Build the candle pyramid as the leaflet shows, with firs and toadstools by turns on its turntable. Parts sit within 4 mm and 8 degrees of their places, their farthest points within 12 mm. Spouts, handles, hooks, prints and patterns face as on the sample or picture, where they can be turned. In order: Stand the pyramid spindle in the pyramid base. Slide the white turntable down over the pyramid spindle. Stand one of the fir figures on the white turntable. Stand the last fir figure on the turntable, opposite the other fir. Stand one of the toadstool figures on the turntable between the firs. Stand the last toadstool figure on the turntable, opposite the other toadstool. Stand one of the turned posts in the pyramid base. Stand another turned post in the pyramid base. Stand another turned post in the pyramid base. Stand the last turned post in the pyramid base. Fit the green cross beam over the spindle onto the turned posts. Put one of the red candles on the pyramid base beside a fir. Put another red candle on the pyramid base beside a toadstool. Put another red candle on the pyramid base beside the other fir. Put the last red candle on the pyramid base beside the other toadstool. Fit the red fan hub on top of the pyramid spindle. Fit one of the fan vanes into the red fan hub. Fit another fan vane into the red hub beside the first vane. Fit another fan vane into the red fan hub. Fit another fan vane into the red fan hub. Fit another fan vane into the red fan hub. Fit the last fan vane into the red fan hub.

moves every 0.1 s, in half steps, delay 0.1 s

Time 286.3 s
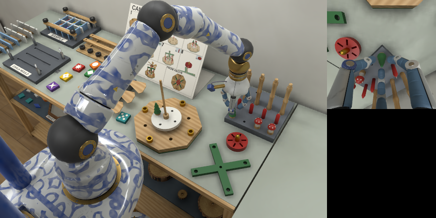C546 R549696442501600499536500593030t500477646i520512646m480511647e488587414

R500512500t500504500i496497500m505497500
Rt500504500i496497500m505497500
R500500500t500504500i496497500m505497500
Rt500504500i496498500m505497500
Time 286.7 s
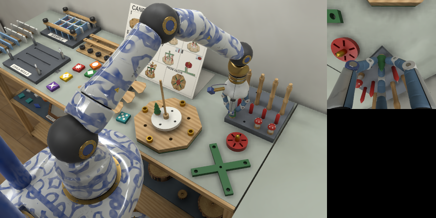C546 R549698443501600500536500593019t500482646i515509647m486508647e489589414

Rt500504500i496498500m505497500
Rt500504500i498499500m501500499
Rt500502499i496498498m505497497
Rt500506496i490494494m511494493
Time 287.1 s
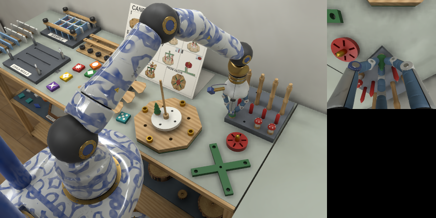C546 R549698443501600500536500593013t500485647i513508647m488507647e489589414

Rt500510494i485491490m516491490
Rt500508496i488493493m513493493
R500496500i489494494m512494494
R500486500e493496504
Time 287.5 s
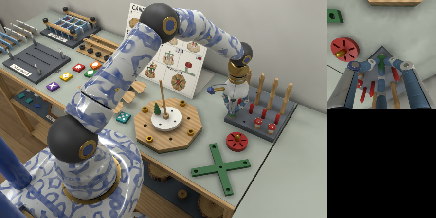C546 R549698443501600500536500593011t500486646i512507646m490506646e489589414

R497476499
R491472492500502500500
R484472482501504502500
R465476465501506504500
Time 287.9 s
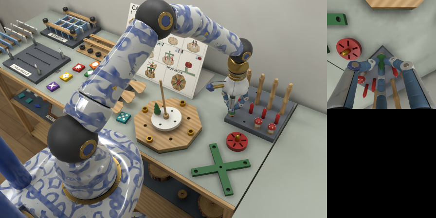C546 R548694442501600500537500593011t500486646i512507646m490506646e487586414

R446484450501510504500
R426488446501512504500t500508496i488494493m512493493
R414488448502514506500t500510495i486493492m514492492
R403486460502514506500t500511495i485492492m515492491
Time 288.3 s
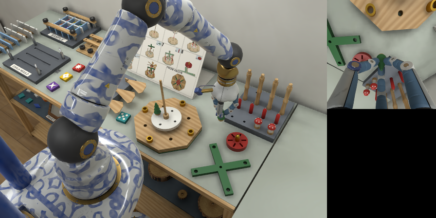C546 R534690431498600502544499590011t500486646i512507646m490505646e481575409

R395488475502514506500t500512494i484491491m516491490
R393488495502514506500
R394488511501514508500
R405490525501512508500e448478502
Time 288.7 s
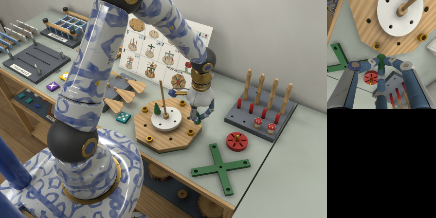C546 R512688428495600505554498584010t500486646i512507646m490505646e471563404

R421492528502510506500
R445494524501508504500t500509495i487493492m514493492
R466498517t500507497i489494494m511494494
R483498512501502502500
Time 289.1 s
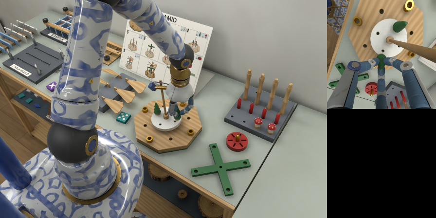C546 R497686433493600506559499580010t500486646i512507646m490505646e461559404

hold
R500500500501500502500t500508496
hold
hold
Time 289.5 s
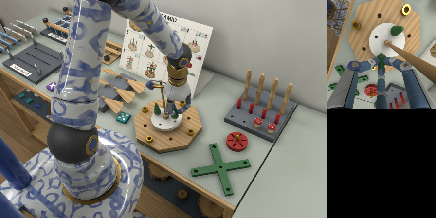C546 R495686434492599507560500580011t500486646i512507646m490505646e460559404

hold
hold
R500506500499500496500
R500514500498500494500
R498516501
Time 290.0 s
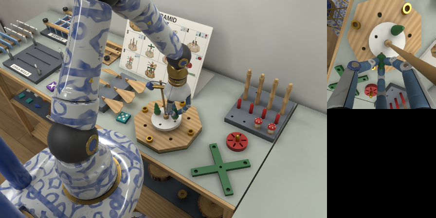C546 R495687434493600506560499580010t500486646i512507646m490505646e460559405

R498516501
R500518500
R501518497
R501518497
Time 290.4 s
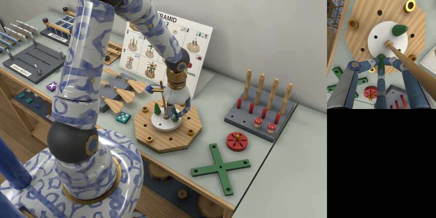C546 R495691434494600506560499580010t500486646i512507646m490505646e461561407

R501518496
Rt500509496i489493493m512495493
Rt500510495i487492492m514494492
R500500500t500511494i486491491m516493491
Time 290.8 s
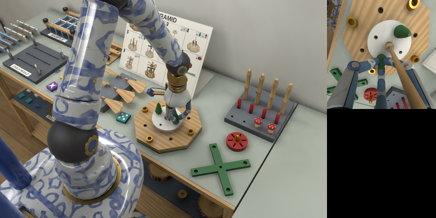C546 R496694433494600506560499580010t500486646i512507646m490505646e463563408

R500498500t500512494i485491491m516492491
R500498500
Rt500507497i489493494m511495495
hold
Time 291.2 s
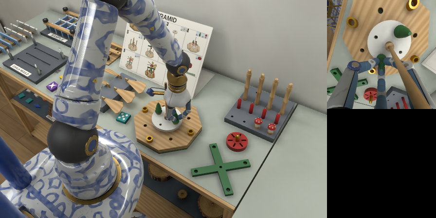C546 R496694433494600506560499580010t500486645i512507646m490505646e463562408

Rm511495494
Rt500508496
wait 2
Rt500504498i494497497m506497497
Rt500500501i499500500m500500501
Rt500499500i501500500m499500500
Rt500498500i501501500m499501500
Rt500498499i502501499m498501499
Rt500497500i502501500m498502500
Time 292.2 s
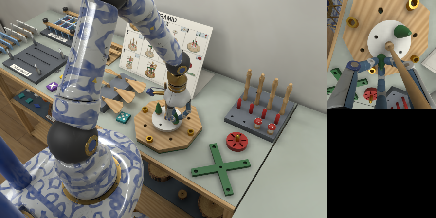C546 R496693433494600506560499580014t500484646i514507647m488506647e463562408

Rt500492500i508505500m490506500
Rt500486501i512507501m486508500
Rt500486500i512507500m486508500
Rt500492500i508505500
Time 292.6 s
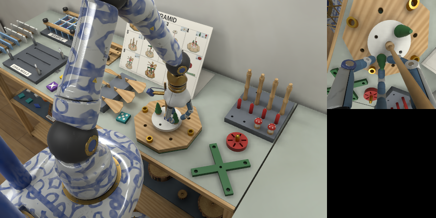C546 R496694433494600506560499580031t500476646i520511647m481511647e463562408

Rt500497500
hold
hold
hold
R500492500
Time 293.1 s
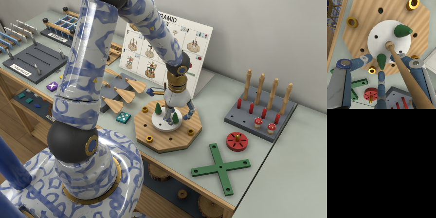C546 R496694433494600506560499580049t500467647i528516647m472516647e463562408

R502480499
R501466497
R501454497
R510446497499502498500
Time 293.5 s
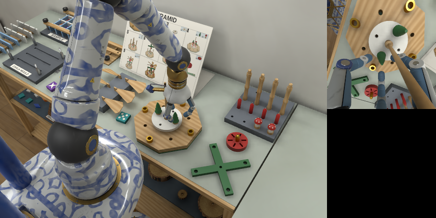C546 R496688433494600506560499580049t500467647i528516647m472516647e461560406

R522442497499504498500
R542452493499506498500
R564470490501506496500
R584492487501508496500
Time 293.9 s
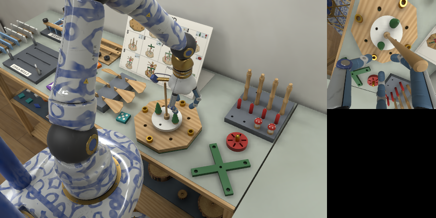C546 R502677432496600506562498578049t500467647i528516647m472516647e458555400

R598508485499508496500e545530521
R604518485499508496500e554538524
R604522485501510496500e559542521
R606524484503510495500
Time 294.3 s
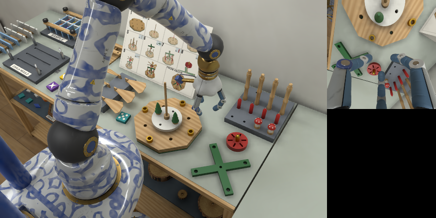C546 R524679429499600506567497574049t500467647i528516647m472516647e467561403

R606524484502508493500
R604524483500508494500
R604524483500510494500
R606524484502510493500
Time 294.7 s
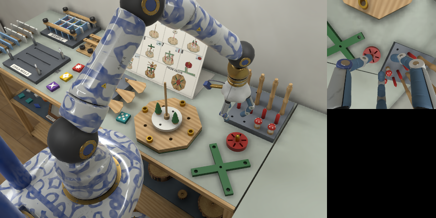C546 R547684425502600506572495570049t500467647i528516647m472516647e481572406

R606524484502510493500
R600524484503508495500
R591520487503508495500
R570516490503506495500
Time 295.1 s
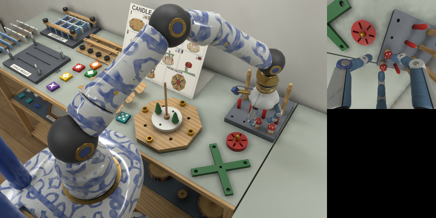C546 R569689421505600506576492565049t500467647i528516647m472516647e495585404

R549512495503504495500
R528506497
R513502500
R503500501
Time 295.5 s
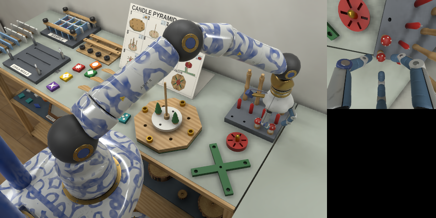C546 R579691420508599507577490563049t500467647i528516647m472516647e502594402

hold
hold
hold
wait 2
R498506501498502501500t500505500i496498500m505497500
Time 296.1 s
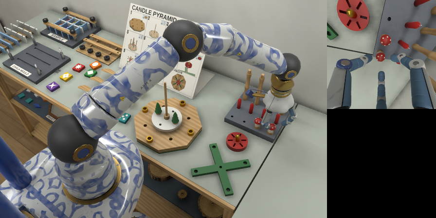C546 R579691420508599507577489563049t500467647i528516647m472516647e502594402

R498516501497502499500
R499524503t500505500i496498500m505497500
R500526500t500505500i496498500m505497500
R500522500t500505500i496498500m505497500
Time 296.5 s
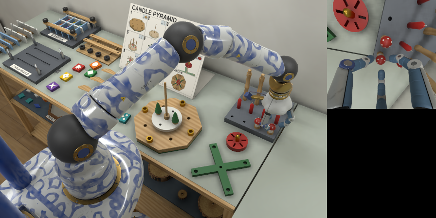C546 R579694420509599506578490562040t500472647i525514647m476514647e502596403

R500516500t500505500i496498500m505497500
R500508500t500505500i496497500m505497500
Rt500505500i496497500m505497500
Rt500505500i496497500m505497500
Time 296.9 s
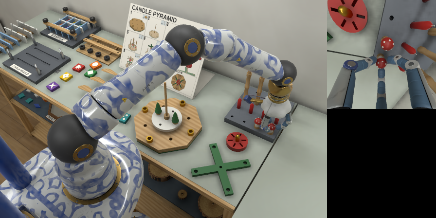C546 R579698420509599506578490562027t500479647i520511647m482510647e503598403

Rt500505500i495498500m506497500
Rt500503498i495498498m505497497
Rt500508496i489494494m512493493
Rt500512493i484490490m517490489
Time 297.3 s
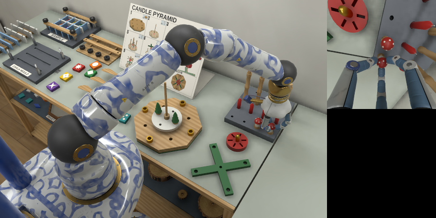C546 R579698420509599506578490562023t500481647i518511647m484509648e503598403

Rt500513494m517491490
hold
R500490500
R500476500
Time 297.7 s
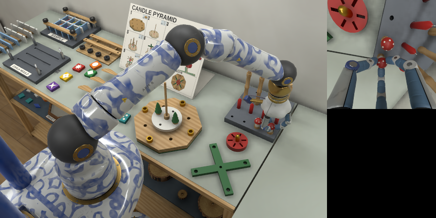C546 R579698420509599506578490562021t500482646i517510646m485508647e503598403

R496460499e487478504
R489450499
R473448500t500508496i489494495m512494494
R453454498
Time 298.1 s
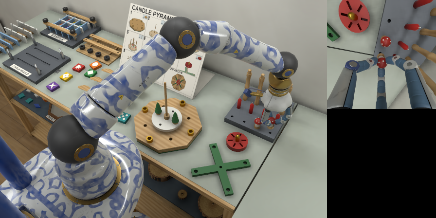C546 R577689420509599506578489562021t500482646i518510646m485508647e500593403

R430466498t500509496
R411478497498500501500t500511495i487493493m514493492
R402490496i485492492m516492491
R402500496t500512495i484491492
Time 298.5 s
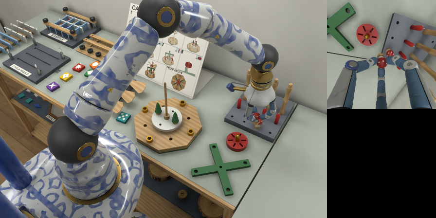C546 R563683420509599506578489562021t500482646i518510646m485508647e490578404

R415510496t500512494
R434516498
R460520498t500510496i487493494m514493493
R480522498t500508497i489494495m511494494
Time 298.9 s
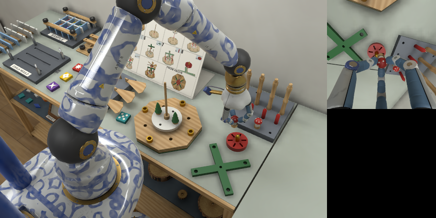C546 R544685419509599506578489562021t500482646i518510646m485508646e480569404

R492514501
R498504501
hold
hold
B496500500
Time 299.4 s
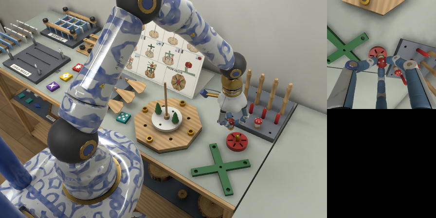C546 R542687419509599506578490562021t500481646i518510646m485508646e480569404

B483500501
B468499501
B459498501
B459499502
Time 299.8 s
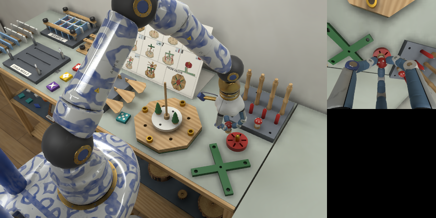C546 R538688414509599505578490562021t500482646i518510646m485508646e476570399

B469499502
B485500501
hold
hold
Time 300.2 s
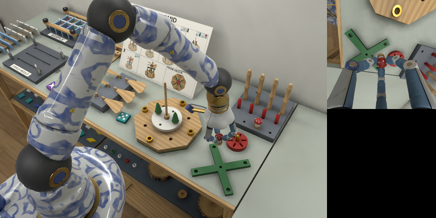C546 R530687403509599506577489562021t500481646i518510646m485508646e468569388

hold
hold
hold
hold
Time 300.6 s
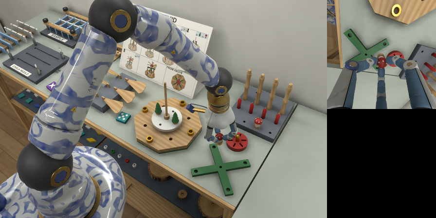C546 R530687404509599506578490562021t500482646i518510646m485508646e468569388

R487498498500498500500
R467498496500496500500
R442498495502494499500
R422498498502492499500
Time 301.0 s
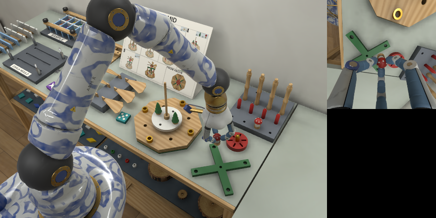C546 R527687403509599506577490563021t500482646i518510646m485508646e466568388

R405496505502488499500
R395496519502488499500
R395496533502488499500t500510496m512494494
R402498548502486499500t500511495i487492493m514493493
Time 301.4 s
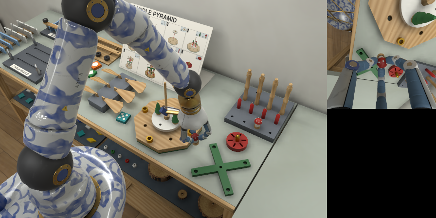C546 R507687405509599509571487569021t500482646i518510646m485508646e457560384

R411498564502486499500i486492493m515493492
R423498575502488499500t500509496i488493494m512494494
R436498577502490499500i489494495m511494494
R452498572502490499500
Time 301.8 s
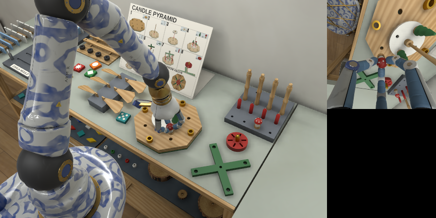C546 R488687418510599511564485575021t500482646i518510646m485508646e445557387

R467498555502492499500
R482500537502494499500
R492500519
hold
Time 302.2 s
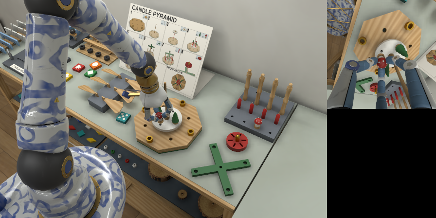C546 R480686430510599512560484579021t500482646i518510646m485508647e439559392

hold
hold
hold
hold
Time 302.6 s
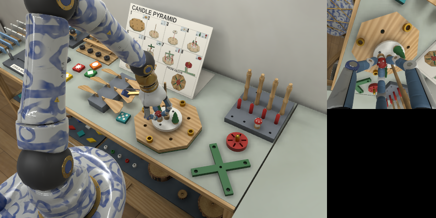C546 R480686432510599513559484579021t500482646i518510646m485508647e438559392

hold
R501504497503500503500
R501510497504500507500
R501514497504500507500e521506502
R499516498e514508506
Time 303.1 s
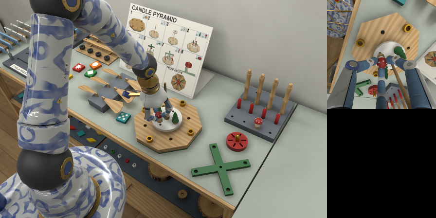C546 R480688431507599515560484579021t500482646i518510646m485508647e441559391

R499518498501500502500
R501518497
R500518500
R499516498
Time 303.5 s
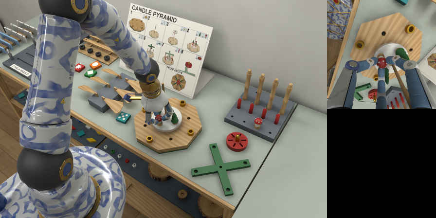C546 R480692431505599515560485579021t500482646i518510646m485508646e444561393

R499512498i488493494m512494494
Rt500510495i487492493m513493493
R500502500t500512494i485491492m515492492
R502498499m516491492
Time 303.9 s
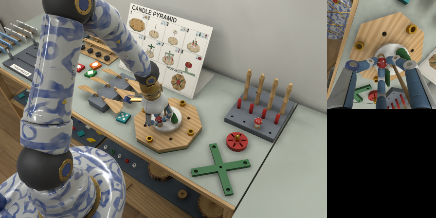C546 R480693431505599516560484579021t500482646i518510646m485508646e446562394

hold
Rt500510495i487492493m513493493
Rt500508497i489494495m511494495
hold
hold
Rt500509496m511494494
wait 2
Rt500504498i494497497m506497497
Rt500499500i500499500m500500501
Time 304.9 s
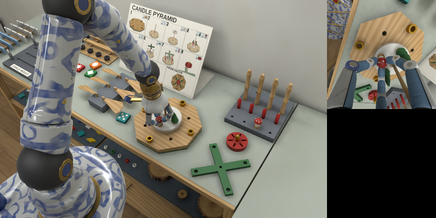C546 R480693431505599515560484579023t500481646i518510646m484509647e446562393

Ri501500500m499500500
Rt500499500i501501500m499501500
Rt500498500i502501500m498501500
Rt500497500i502501500m498501500
Rt500491500i507504500m491505499
Rt500489500i510506500m489507499
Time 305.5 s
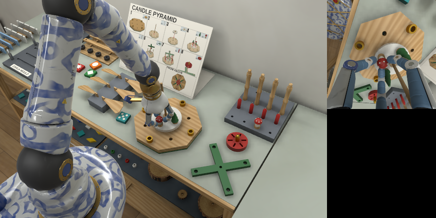C546 R480693431505599515560484579028t500479646i521511646m482510647e446562393

Rt500491500i508505500
Ri503502500m495503500
hold
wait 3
R499492498
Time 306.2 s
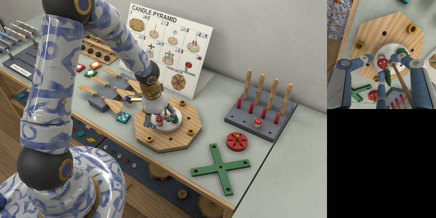C546 R480693431505599515560484579049t500467646i529516646m472516646e446562393

R499480498
R498470494
R501460491498500501500
R510460478494500502500
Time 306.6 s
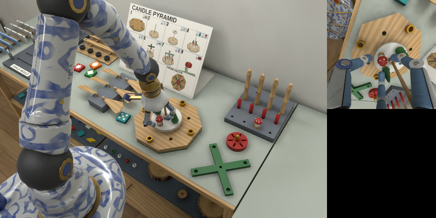C546 R480689430505599515560484579049t500467646i529516646m472516646e444560391

R523470459492500502500
R538488442491500505500
R557508427489500506500
R574520428487498506500
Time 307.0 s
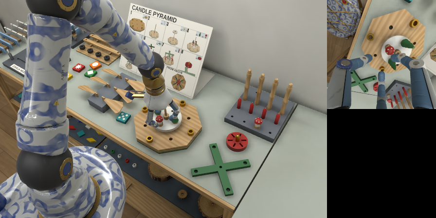C546 R484683422503599511560489579049t500467646i529516646m472516646e443556387

R586526439487498506500
R596528459487500506500
R602528478487500506500e562560537
R601526493487500506500
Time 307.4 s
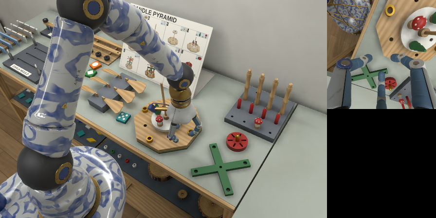C546 R502688408498600502560500580049t500467646i529516646m472516646e457563389

R592522506489500504500
R575516512492500502500
R550512513496500501500
R526506509497500499500
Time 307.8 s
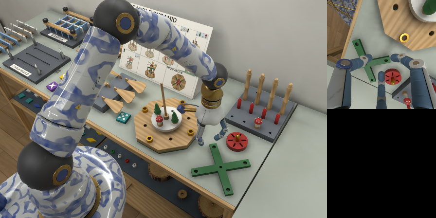C546 R522693408494600493560509580049t500467646i529516646m472516646e468577395

R509502503
R501500502500500500500
hold
hold
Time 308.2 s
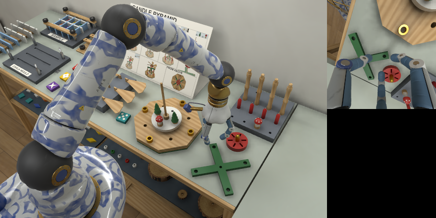C546 R526694409494599492559510580049t500467646i529516646m472516646e470580397

R500494500
R500482500e498484501
R500472500e499470503
R500470500e501468502
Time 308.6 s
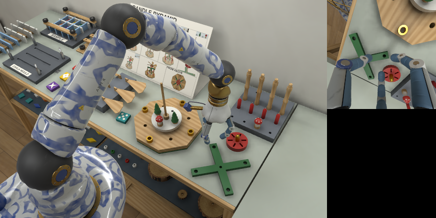C546 R526692409493599492559511580049t500467646i529516646m472516646e470578396

R500480500e500480500
hold
hold
hold
